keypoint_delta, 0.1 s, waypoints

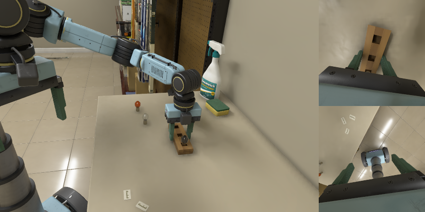R -230 250 336, 0 100 0, -56 0 -83, 110. L 93 472 612, 0 100 0, 98 0 19, 52. Camera 492, 2 50 87, 100 -4 0

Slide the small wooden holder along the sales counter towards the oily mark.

R500500500 L500500499511500504487500499
